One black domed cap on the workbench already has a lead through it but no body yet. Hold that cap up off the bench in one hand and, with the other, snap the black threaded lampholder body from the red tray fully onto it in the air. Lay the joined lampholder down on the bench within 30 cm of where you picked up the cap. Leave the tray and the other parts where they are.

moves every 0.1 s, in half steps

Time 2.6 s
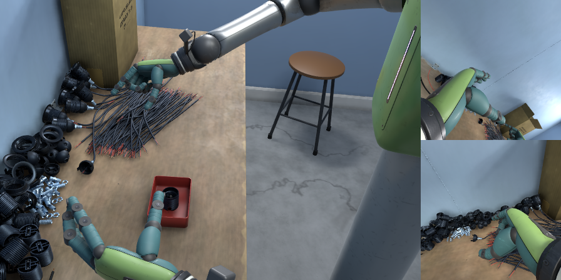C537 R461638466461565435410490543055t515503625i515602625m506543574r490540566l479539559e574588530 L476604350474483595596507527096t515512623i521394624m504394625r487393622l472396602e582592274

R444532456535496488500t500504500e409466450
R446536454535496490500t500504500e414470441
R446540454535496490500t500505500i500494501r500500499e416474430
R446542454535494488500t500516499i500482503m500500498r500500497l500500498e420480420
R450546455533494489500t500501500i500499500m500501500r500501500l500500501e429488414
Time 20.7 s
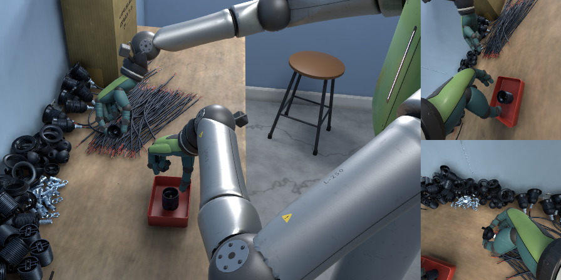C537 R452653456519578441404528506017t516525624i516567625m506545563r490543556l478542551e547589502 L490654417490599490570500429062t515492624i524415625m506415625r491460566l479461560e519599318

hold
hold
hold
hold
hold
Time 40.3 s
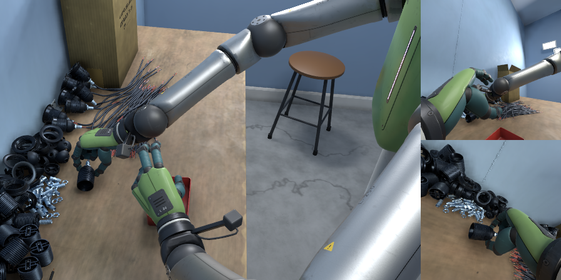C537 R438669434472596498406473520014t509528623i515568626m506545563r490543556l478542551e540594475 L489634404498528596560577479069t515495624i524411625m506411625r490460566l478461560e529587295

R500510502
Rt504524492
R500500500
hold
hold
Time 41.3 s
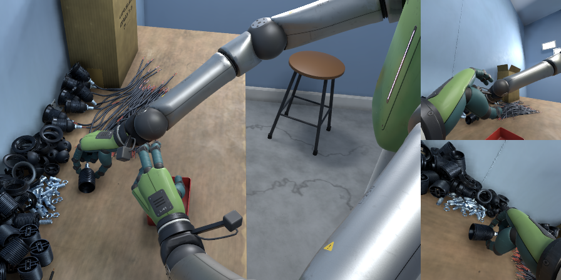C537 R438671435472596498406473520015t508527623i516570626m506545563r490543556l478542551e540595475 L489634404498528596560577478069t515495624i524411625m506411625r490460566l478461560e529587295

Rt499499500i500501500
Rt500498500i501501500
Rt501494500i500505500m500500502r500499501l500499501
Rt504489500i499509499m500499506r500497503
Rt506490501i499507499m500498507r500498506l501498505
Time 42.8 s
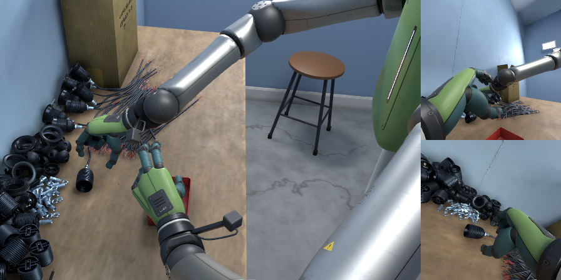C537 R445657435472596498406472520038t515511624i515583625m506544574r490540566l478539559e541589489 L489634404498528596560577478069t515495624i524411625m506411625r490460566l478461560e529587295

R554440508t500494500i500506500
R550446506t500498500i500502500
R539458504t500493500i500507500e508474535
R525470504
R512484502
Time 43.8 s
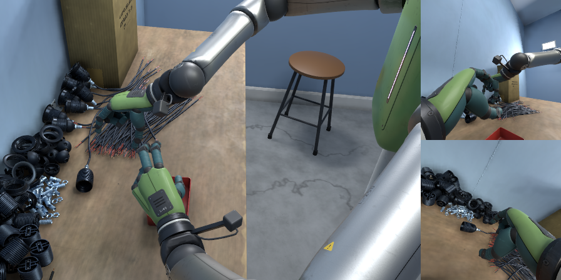C537 R457644437472596498406473520051t515502624i515592625m506544574r490540566l478539559e544582501 L489634404498528596560577478069t515495624i524411625m506411625r490460566l478461560e529587295

hold
hold
hold
hold
hold
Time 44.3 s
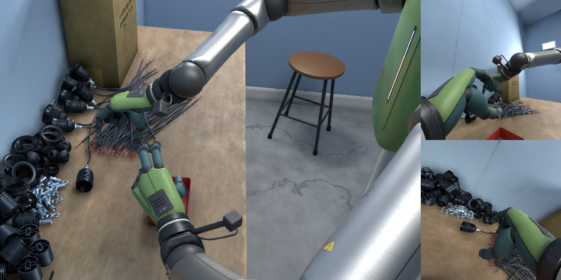C537 R457644437472596498406473520051t515502624i515592625m506544574r490540566l478539559e544582501 L489634404498528596560577478069t515495624i524411625m506411625r490460566l478461560e529587295

hold
hold
hold
hold
hold
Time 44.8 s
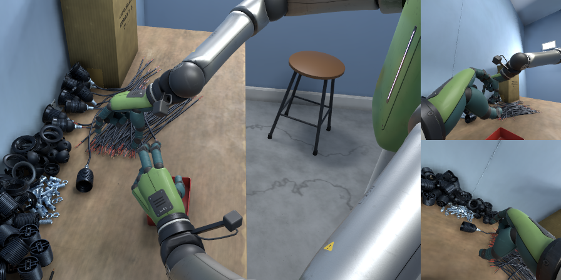C537 R457644437472596498406473520051t515502624i515592625m506544574r490540566l478539559e544582501 L489634404498528596560577478069t515495624i524411625m506411625r490460566l478461560e529587295

done
